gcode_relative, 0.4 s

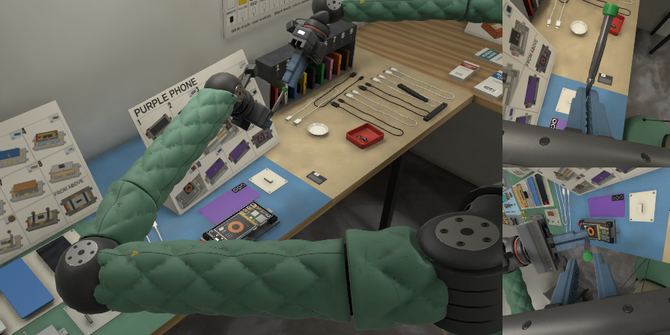R 755 -60 305, -11 70 -71, 12 -70 -71, 22. L 744 29 223, 11 -68 -73, -99 -16 0, 4. Base. Camera -99 758 994, 60 -49 -64, -63 -78 0

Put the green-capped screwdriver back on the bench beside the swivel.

T1 G91 G1 X-0.2 Y-1.5 Z0.1
T2 G91 G1 X-0.1 Y-1.4 Z0.2 A0.0 B0.1 C0.0 S0.3
M100 (base) -5.0 -13.4 -8.1
